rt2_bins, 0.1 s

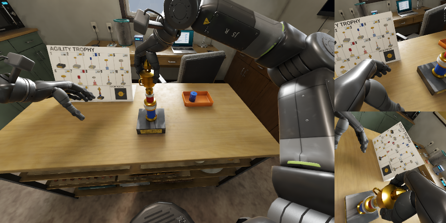R 522 -90 269, 0 -1 -100, 83 55 -1, 49, tips 15 15 124, 21 79 125, 4 79 125, -13 76 122, -28 78 109. L 524 142 183, -8 -46 -88, -98 17 0, 90, tips 15 6 125, 21 -99 126, 4 -99 125, -13 -99 122, -27 -99 105. Base. Camera 155 -28 470, 65 -26 -71, -32 -95 5

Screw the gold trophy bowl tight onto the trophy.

0 128 128 128 128 127 104 164 128 128 128 128 128 128 128 128 128 128 128 128 128 128 128 128 128 128 128 128 128 14 128 128 128 128 128 128 128 128 128 128 128 128 128 128 128 128 128 128
